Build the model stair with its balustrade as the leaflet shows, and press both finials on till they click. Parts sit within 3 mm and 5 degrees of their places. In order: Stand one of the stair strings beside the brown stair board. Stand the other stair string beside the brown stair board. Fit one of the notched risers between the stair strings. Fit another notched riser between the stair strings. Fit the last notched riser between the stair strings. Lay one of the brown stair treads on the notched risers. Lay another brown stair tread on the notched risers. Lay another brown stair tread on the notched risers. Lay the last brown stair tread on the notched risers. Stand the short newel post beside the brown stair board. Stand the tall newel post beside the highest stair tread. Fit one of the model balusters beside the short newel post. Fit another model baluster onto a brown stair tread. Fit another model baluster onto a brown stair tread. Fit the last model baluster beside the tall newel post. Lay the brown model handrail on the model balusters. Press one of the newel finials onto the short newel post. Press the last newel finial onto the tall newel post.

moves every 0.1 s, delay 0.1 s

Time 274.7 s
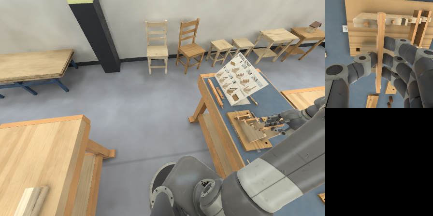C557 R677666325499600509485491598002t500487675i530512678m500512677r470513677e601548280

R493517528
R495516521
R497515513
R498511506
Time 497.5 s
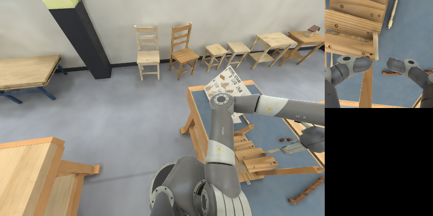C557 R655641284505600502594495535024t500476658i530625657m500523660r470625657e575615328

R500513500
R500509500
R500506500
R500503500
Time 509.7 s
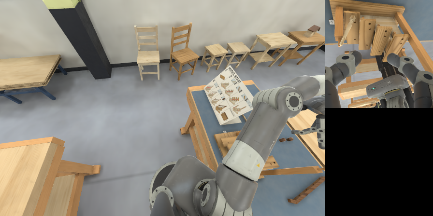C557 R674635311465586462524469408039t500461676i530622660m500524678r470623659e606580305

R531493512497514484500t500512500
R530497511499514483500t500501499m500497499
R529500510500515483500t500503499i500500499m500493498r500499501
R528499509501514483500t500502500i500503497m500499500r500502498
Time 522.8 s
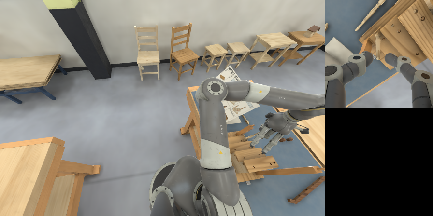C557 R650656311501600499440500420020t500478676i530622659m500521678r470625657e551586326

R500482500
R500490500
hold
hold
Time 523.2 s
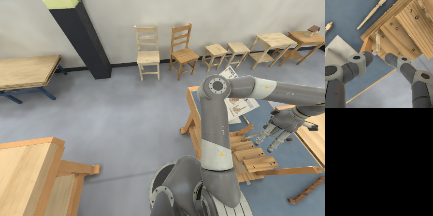C557 R650650311501600499440500420020t500478676i530622659m500521678r470625657e551583325

hold
Rt500496501m500503501
Rt500479506m500520505
Rt500459507m500545505
Rt500442502m500560500
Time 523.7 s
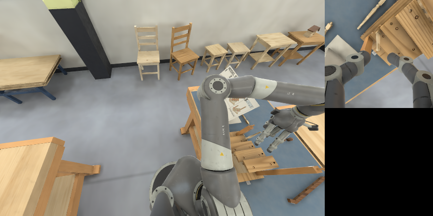C557 R650650311501600499440499420055t500461681i530622659m500539684r470625657e551583325

Rt500449496m500551495
Rt500466493
Rt500480493
Rt500489496m500504498
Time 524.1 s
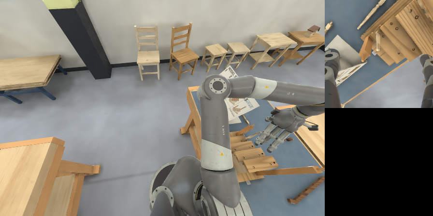C557 R650650311501600499440499420152t500413678i530622659m500589679r470625657e551583325

hold
R500497500t500506499i500502498m500492499
R500492500t500512500m500489500e501499499
R500484500m500489500
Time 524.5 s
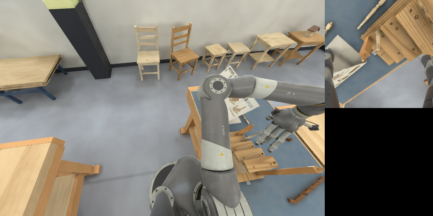C557 R650648311501600499440500420145t500414677i530622660m500583678r470625657e551583324

R500475500t500509499i500503497m500489500
R500468500t500508499m500489499
R500466499t500508500m500489500
R500471500t500507500m500489500
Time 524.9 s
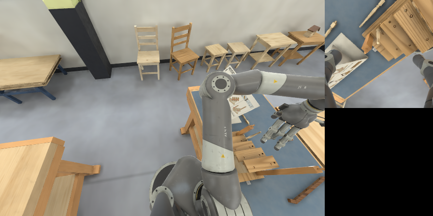C557 R650635311501600499440500420121t500424676i530621660m500569678r470625657e551575321

R500481500t500507500m500488500e503491496
R501490500t500507500m500488500
Rt500508500m500488500
Rt500508500m500488500
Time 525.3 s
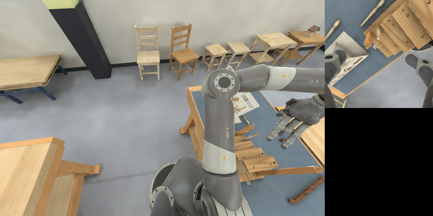C557 R650630311501600499440499420100t500432676i530621660m500555678r470625657e552573320

Rt500509499m500488495
Rt500509500m500488490
Rt500510499m500487483
Rt500510500m500489487 B496500499
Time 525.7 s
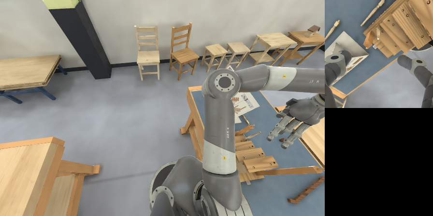C557 R650630311501600499440499420074t500442676i530621660m500538668r470625657e552573320

Rt500510500m500490492 B488500496
Rt500512493m500490497 B477500491
Rt500512488m500494499 B467500488
Rt500512485m500494500 B459501485
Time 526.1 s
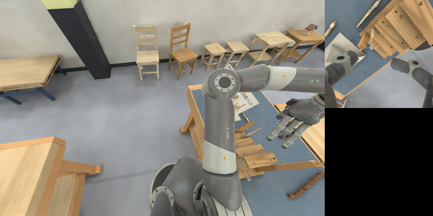C557 R650630311501600499440499420048t500456671i530621660m500527660r470625657e551573320

Rt500512487m500496500 B451501481
Rt500510492 B445501480
Rt500507497 B439501479
R499499499t500505500 B435501477
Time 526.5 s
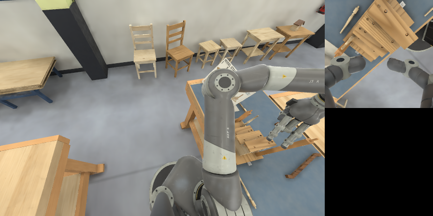C557 R650630311501600499440499420031t500469657i530621660m500523660r470625657e552573320

Rt500505501 B434502476
Rt500504500m500499499 B434502475
Rt500504499i500502498m500496498r500498501 B434501478
Rt500500499i500504496m500499500r500500499 B437501479
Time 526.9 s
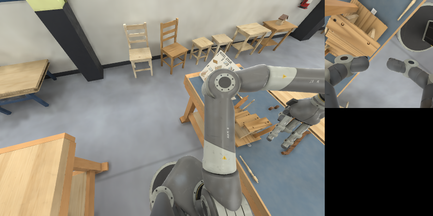C557 R650630311501600499440499420026t500473658i530621661m500522659r470624658e551572320

Rt500501499i500503497m500497499r500499500 B442501479
Rt500501500i500505496m500502501r500504496 B448501481
Rt500502501i500503497r500503497 B455501484
Rr500503497 B463501487
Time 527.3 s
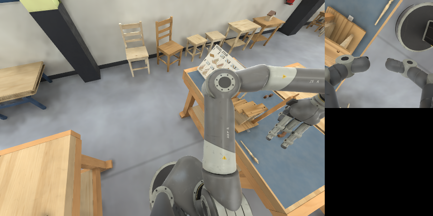C557 R650630311501600499440500420024t500474657i530621660m500522659r470619662e552572320

Ri500505496 B472500491
Ri500505496r500503497 B483500495
Rr500504497 B493500497
R501501502i500503497
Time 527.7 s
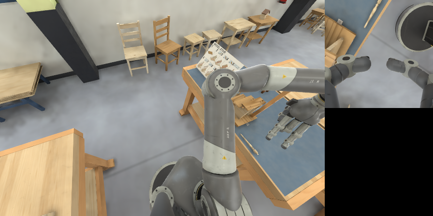C557 R650629311501600499440500420024t500475658i530623658m500522660r470617664e552572320

hold
Rr500505496
Rr500505496
hold
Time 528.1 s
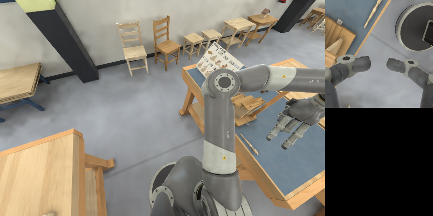C557 R650630311501600499440500420024t500475658i530624657m500522660r470622659e552572320

hold
R500495500500503500500r500502498
R501488501500507500500
R502478502500513500500
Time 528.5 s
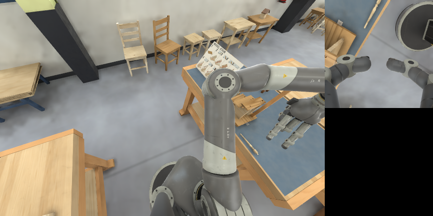C557 R650627312501600499436499423024t500475658i530625657m500522660r470623659e552571319

R502469502500518500500r500503497
R502461502500522500500
R503456503500525500500
R503452503501527500500e510474481
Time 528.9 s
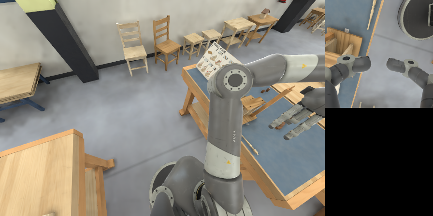C557 R651611313501600498414500448024t500475658i530625657m500522660r470622659e554560312

R504449503501529500500
R504450505500530501500
R505453506500529501500
R507462508500529500500
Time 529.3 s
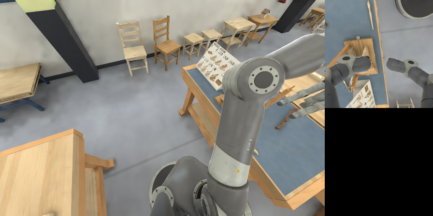C557 R653588315500600499400500491024t500475658i530625657m500523660r470622659e560549302

R509474510501530500500
R509493512501530500500
R510512512500529500500
R507529511500528500500e502515516
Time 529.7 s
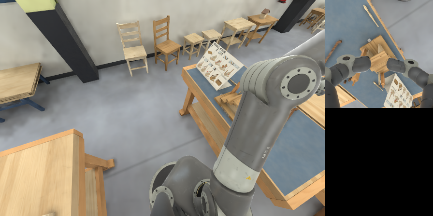C557 R657584320500600499407500536024t500475658i530625657m500523660r470622659e566547299

R504539507501528500500e495520521
R502546504501528500500
R502551501500530499500
R502554501500531499500
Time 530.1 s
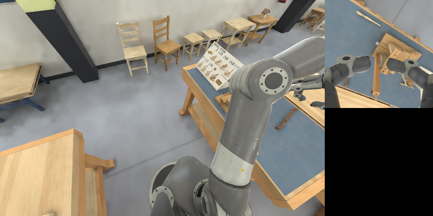C557 R658604322499600500432500574024t500475658i530625657m500523660r470622659e563556308

R501554502500531500500
R501554502500531500500e495528520
R502554501500531499500e496530520
R501552502500529499500e496527517
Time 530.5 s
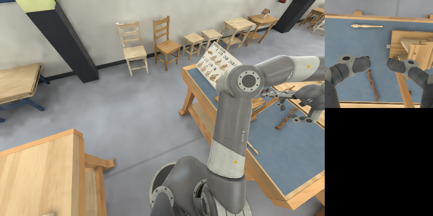C557 R659629323499600500475500597024t500475658i530625657m500523660r470622659e561568317

R501549501500528500500e498525514
R501549501500528500500
R501553501500530499500
R501554502500531499500
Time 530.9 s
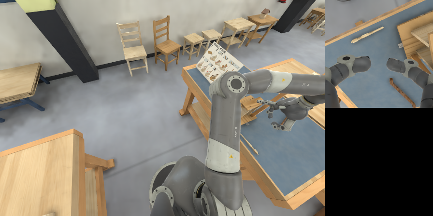C557 R659652323499600500520500598024t500475658i530625657m500523660r470622659e561579323

R501553502500531499500e502529511
R502554501500531500500
R502555502500531500500
R501553502500530499500
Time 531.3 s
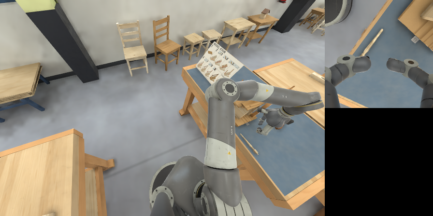C557 R660676324499600499564501577024t500475658i530625657m500523660r470622659e563591326

R500552502501529499500e504527506
R501546502501525499500e504526505
R501539501500519499500e503523504
R500531501500513499500e504515502
